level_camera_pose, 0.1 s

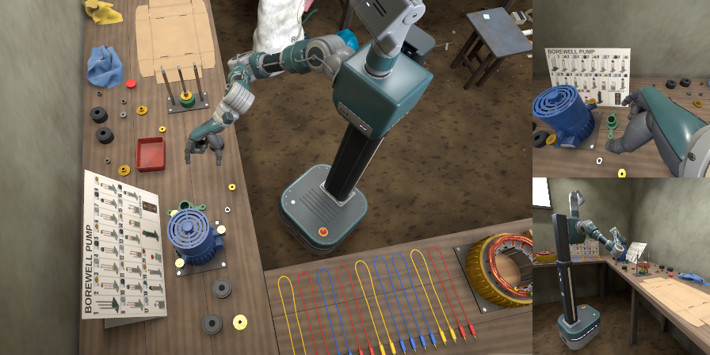R -166 984 525, -3 80 -60, -100 0 5, 53, tips 15 0 124, 15 93 126, 6 44 74, -10 40 66, -21 39 59. Base. Camera 2036, 2 90 43, 100 -3 0
R459746381497580440400500505053t500500500i500500500m500500500r500500500l500500500 B500500500

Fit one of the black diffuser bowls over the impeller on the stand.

R468748370496580440400501507053m501500500
